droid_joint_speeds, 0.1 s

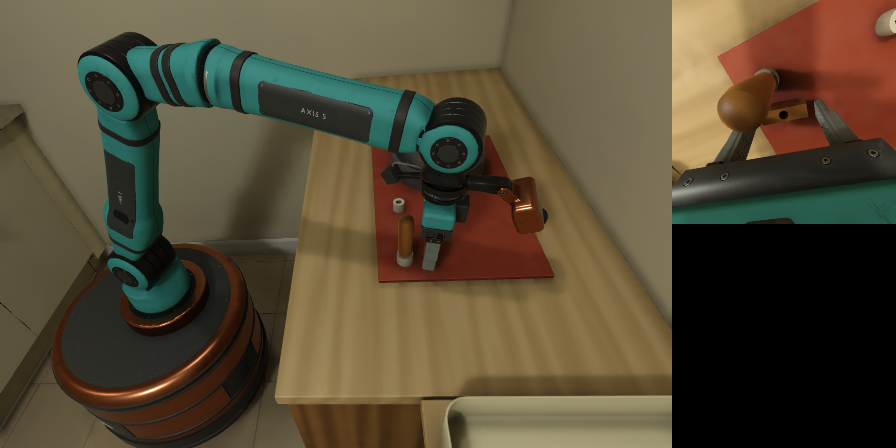R joints 41 21 79 0 83 -6, 657 -519 43, -6 4 -100, 57 82 0, 76. Camera 365 -933 567, 21 70 -68, 93 -36 -9

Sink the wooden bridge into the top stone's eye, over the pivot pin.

[0.00, 0.00, 0.00, 0.00, 0.00, 0.00, 0.31]
